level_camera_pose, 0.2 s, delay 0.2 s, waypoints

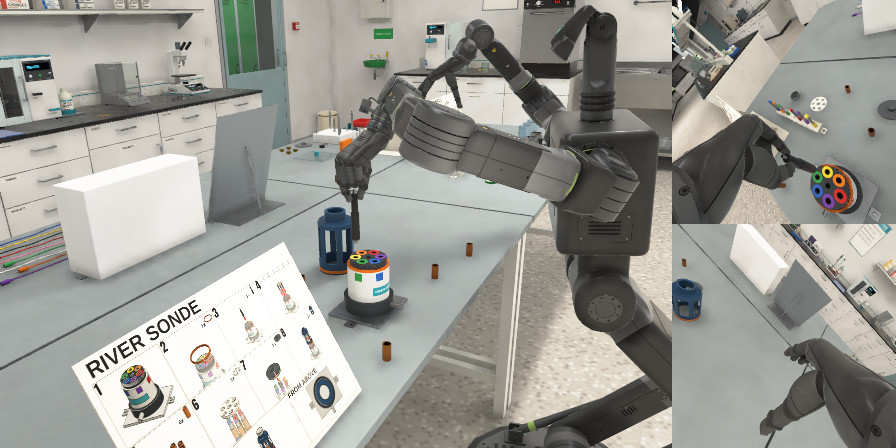R 299 241 1658, 0 100 0, -96 0 28, 96, tips 15 -12 123, 21 106 124, 4 106 125, -13 107 122, -28 104 102. L 26 344 1113, -1 100 -1, 87 1 50, 3, tips 15 -33 124, 16 -57 126, 7 -45 64, -10 -42 57, -22 -41 52. Base. Camera 626, -1 34 94, 100 3 0
R575560665500600500404500528096t500500500i500500500m500500500r500500500l500500500 L506586528499600499587501550003t500500500i500500500m500500500r500500500l500500500 B500500500

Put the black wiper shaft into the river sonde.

L513594532500600500588500548001t501494498i501506498 B500501500
